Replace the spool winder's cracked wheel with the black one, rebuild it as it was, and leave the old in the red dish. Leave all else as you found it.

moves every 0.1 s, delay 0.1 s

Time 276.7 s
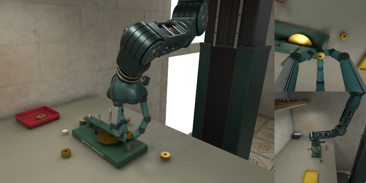C518 R493566369500600500570500429024t500479653i518510653m484509652e541497412

R500500501500437500500t500498500i502501500m497501500
R501500500500437501500t500497500m497502500
R501500500499438500500t500503500i497498500m499500500
R500500500499443500500t500505500i495497500
R500500501499450500500
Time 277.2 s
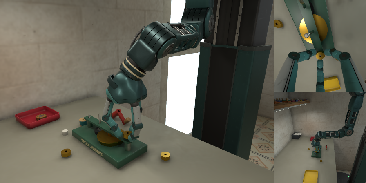C518 R494566369501600501598499519026t500479653i518510653m481511652e550499426

R500500501499460501500t500501500i498499499
R499501500499476501500t500504498i495497497m504498498
R500502499499496500500t500507496i491494494m508495496
R501502499500520499500t500509496i488493494m511494495
R501501499500537500500m509495496
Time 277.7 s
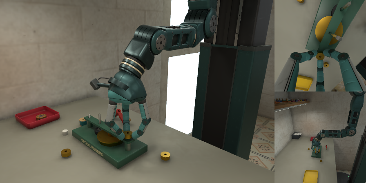C518 R493566370500600500582500558021t500482652i516509652m483510651e551499428

R501501499500548500500
R500501499500556500500
R500501499501562500500
R500501499501564500500
R500500499501565500500
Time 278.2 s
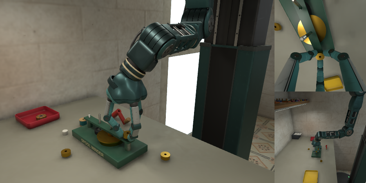C518 R494566370501600499592499460020t500482652i515509652m484509651e544498418

R499500499501565500500
R499500499501553500500t500504498i494496497m504497498
R499499499501530501500t500501500i499500500m501500500
R499498499501500501500t500499500i501500500m499500500
R499499499501468500500t500499500i501501500m499501500
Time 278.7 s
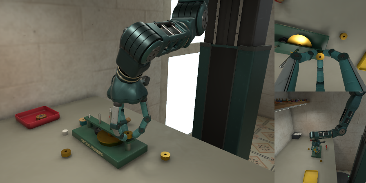C518 R494566369500600499545499411022t500481652i516509653m483510651e538496408

R499500500500446500500t500498500i501501500m498501500
R500500500500438500500t500498499i502501499m497502500
R501499501500437501500i502501499m498501500
R500499501500437501500m500500499
R499500501499440501500t500504500i496498500m503498501
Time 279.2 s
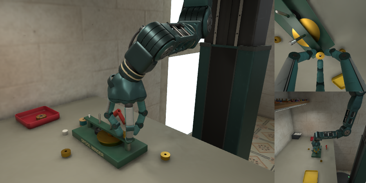C518 R494566369501600501600499497028t500478652i519511652m481511651e547499422

R499500501499447500500t500503501i497498501m506496502
R500500501499452500500t500503501m503498502
R499501500499465501500t500499500i501500500m504498500
R499502500500483501500t500503499i495497498m503498498
R500502501500507500500t500506497i491495495m507496495
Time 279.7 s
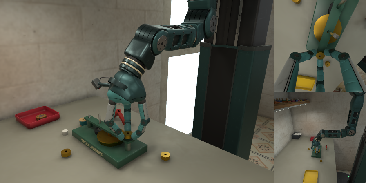C518 R493566369500600500579500561024t500480653i518511653m484509653e552499428

R500501501500528500500t500508496i488493494m510495494
R500501500500541500500t500505498i492495496m507496496
R500501500501550500500t500505498m508495496
R500500500500558500500t500506498i491495496m509495496
R500500500500563500500t500507497i490495495m510494495
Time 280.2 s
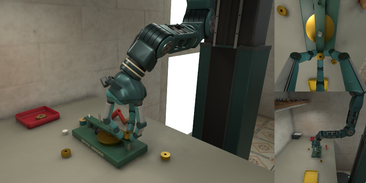C518 R493566370500600500600500506021t500482652i516509652m484509652e547499423

R500500499500564500500i490494495m511494495
R500500499500564500500
R500500499500562500500t500506498i491495496m509495496
R500499499501543499500t500502499i496498498m504498498
R500498499t500499500i501500500m499500500
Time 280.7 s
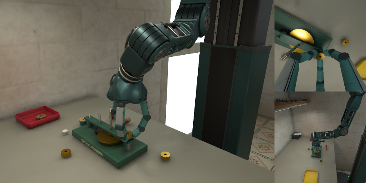C518 R494566370499600500551500414020t500482652i516509652m484509652e538496408

R500499499500485499500t500499500
R500499499499457500500t500498500i501501500m498501500
R501499500499440500500t500498500i501501500m498501500
R501499501500437500500t500498500i502501500m497502500
R500500501500437500500
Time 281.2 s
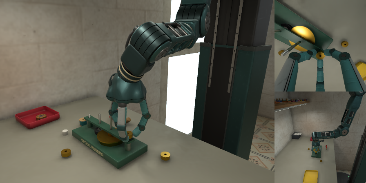C518 R494566369501600500592500462027t500478652i519511652m482511652e544498417

R500501500499437500500t500501500i499499500m501499500
R500501500499442500500t500504500i496498500m504498500
R500500500499449501500
R499499500499457501500t500504500i496497500m504498500
R499500500499473501500t500501500i498499499m501500500
